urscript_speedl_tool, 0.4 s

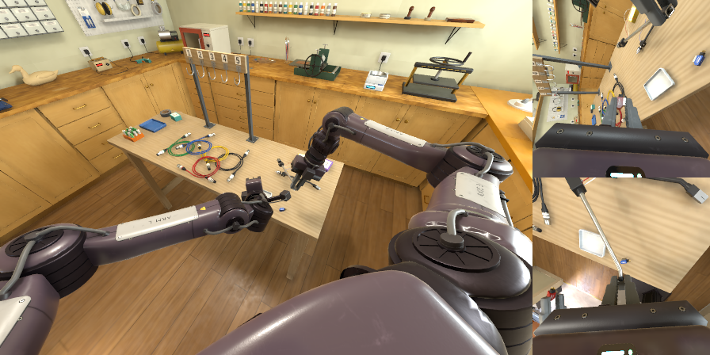R 113 525 448, -36 93 -8, 93 35 -13, 11. L -38 488 424, -7 45 89, 16 88 -44, 14. Camera 670, 0 73 69, 100 0 0

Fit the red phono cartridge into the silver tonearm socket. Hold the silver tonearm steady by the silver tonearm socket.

speedl(in_tool([-0.012, -0.079, -0.015, 0.21, -0.06, 0.42]), a=5) # right
rq_move(255) # right
speedl(in_tool([0.002, -0.040, -0.056, 0.19, -0.02, 0.67]), a=5) # left
rq_move(255) # left
